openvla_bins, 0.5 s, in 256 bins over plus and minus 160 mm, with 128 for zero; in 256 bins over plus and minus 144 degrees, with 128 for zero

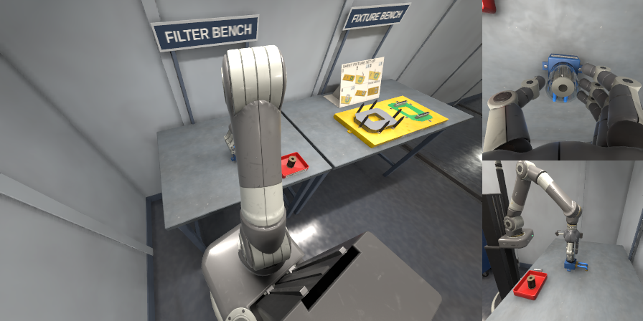R -2 -81 872, 0 63 77, -92 31 -25, 65, tips 0 -45 175, 30 42 178, 0 43 178, -30 42 178. Camera 1569, 0 -63 -77

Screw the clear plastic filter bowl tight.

128 128 128 128 117 115 108 128 128 128 128 128 128 128 128 128 128 128 128
